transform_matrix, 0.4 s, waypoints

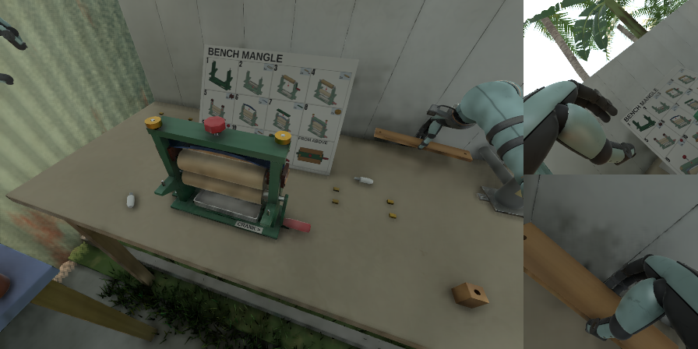R 688 -543 71, 6 12 -99, 85 -52 -2, 43, tips 12 12 104, 17 67 105, 3 68 105. L 560 329 333, 43 -56 -71, -50 50 -70, 41, tips 13 -13 104, 18 -66 105, 3 -66 105. Base. Camera 215 -7 424, 71 -7 -70, -7 -100 2
right matrix: 0.519 0.853 0.056 0.688 0.844 -0.522 0.124 -0.543 0.135 -0.018 -0.991 0.071; gripper: 0.043; thumb: 0.012 0.012 0.104; index: 0.017 0.067 0.105; middle: 0.003 0.068 0.105
left matrix: -0.748 -0.502 0.435 0.560 -0.661 0.502 -0.558 0.329 0.062 -0.704 -0.707 0.333; gripper: 0.041; thumb: 0.013 -0.013 0.104; index: 0.018 -0.066 0.105; middle: 0.003 -0.066 0.105
base: 0.000 0.000 0.000

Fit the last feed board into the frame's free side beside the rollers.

right matrix: 0.533 0.846 -0.030 0.625 0.839 -0.523 0.152 -0.448 0.113 -0.107 -0.988 0.162; gripper: 0.029; thumb: 0.014 0.030 0.101; index: 0.017 0.054 0.103; middle: 0.003 0.061 0.104
left matrix: -0.747 -0.502 0.436 0.559 -0.662 0.500 -0.558 0.329 0.062 -0.705 -0.706 0.341; gripper: 0.040; thumb: 0.013 -0.013 0.105
